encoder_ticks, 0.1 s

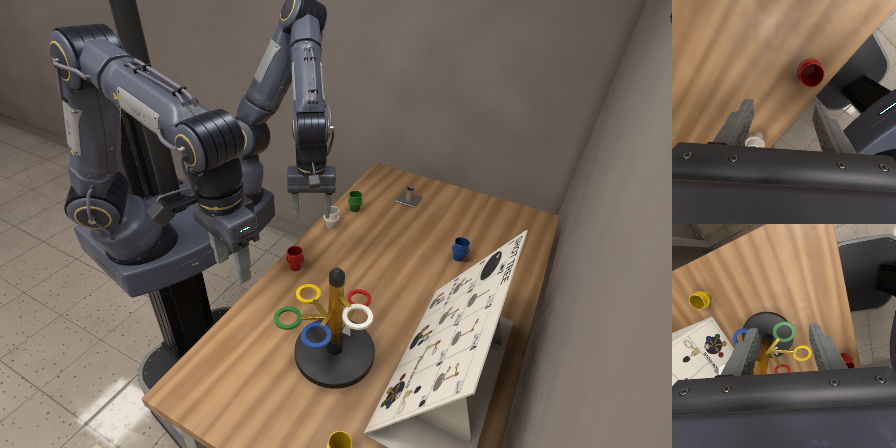R joints -49 32 -52 77 5 82 95, 491 -167 323, 1 1 -100, -100 8 -1, 54. L joints 23 16 43 123 -36 58 -5, 342 171 174, 0 0 -100, -73 -68 0, 64. Torso joints 580. Base. Camera 956 -454 816, -51 60 -61, 75 66 2
1491,2412,1455,2923,2106,2983,3129,54,2310,2230,2535,3450,1640,2708,1996,64,580,0,0,2048

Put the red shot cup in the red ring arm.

1496,2328,1443,2965,2042,2997,3022,54,2237,2308,2498,3509,1548,2634,2137,64,580,0,0,2048
